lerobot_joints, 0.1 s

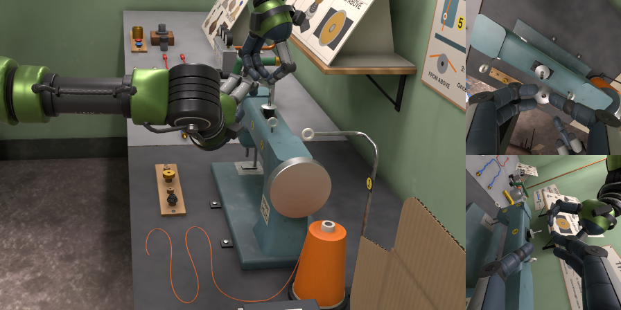R joints 8 6 85 47 -80 -63, 608 -92 267, 55 83 -5, 20 -7 98, 29, tips 0 -24 145, 12 23 146, -12 23 146. L joints -17 33 71 29 -76 134, 667 -11 275, -1 0 -100, 45 -89 0, 14, tips 0 16 129, 12 -15 130, -12 -15 130. Torso joints 804. Base. Camera 413 -1010 618, 18 88 -44, 98 -17 5
{"right_j1.pos": 8.4, "right_j2.pos": 6.1, "right_j3.pos": 85.4, "right_j4.pos": 47.1, "right_j5.pos": -80.1, "right_j6.pos": -62.8, "right_grip.pos": 23, "right_thumb_x.pos": 0.0, "right_thumb_y.pos": -23.7, "right_thumb_z.pos": 145.5, "right_index_x.pos": 11.5, "right_index_y.pos": 22.6, "right_index_z.pos": 146.3, "right_middle_x.pos": -11.5, "right_middle_y.pos": 22.6, "right_middle_z.pos": 146.3, "left_j1.pos": -16.8, "left_j2.pos": 33.2, "left_j3.pos": 71.0, "left_j4.pos": 28.8, "left_j5.pos": -76.2, "left_j6.pos": 133.6, "left_grip.pos": 11, "left_thumb_x.pos": 0.0, "left_thumb_y.pos": 16.0, "left_thumb_z.pos": 129.1, "left_index_x.pos": 11.5, "left_index_y.pos": -15.3, "left_index_z.pos": 130.3, "left_middle_x.pos": -11.5, "left_middle_y.pos": -15.4, "left_middle_z.pos": 130.2, "t1.pos": 804.5, "forward.pos": 0.0, "left.pos": 0.0, "turn_left.pos": 0.0}

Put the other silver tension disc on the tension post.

{"right_j1.pos": 8.4, "right_j2.pos": 6.1, "right_j3.pos": 85.4, "right_j4.pos": 47.1, "right_j5.pos": -80.1, "right_j6.pos": -62.9, "right_grip.pos": 23, "right_thumb_x.pos": 0.0, "right_thumb_y.pos": -24.0, "right_thumb_z.pos": 145.6, "right_index_x.pos": 11.5, "right_index_y.pos": 23.0, "right_index_z.pos": 146.4, "right_middle_x.pos": -11.5, "right_middle_y.pos": 23.0, "right_middle_z.pos": 146.4, "left_j1.pos": -16.6, "left_j2.pos": 33.3, "left_j3.pos": 69.4, "left_j4.pos": 29.3, "left_j5.pos": -74.9, "left_j6.pos": 132.4, "left_grip.pos": 0, "left_thumb_x.pos": 0.0, "left_thumb_y.pos": 13.1, "left_thumb_z.pos": 127.8, "left_index_x.pos": 11.5, "left_index_y.pos": -12.9, "left_index_z.pos": 129.3, "left_middle_x.pos": -11.5, "left_middle_y.pos": -13.0, "left_middle_z.pos": 129.2, "t1.pos": 804.5, "forward.pos": 0.0, "left.pos": 0.0, "turn_left.pos": 0.0}
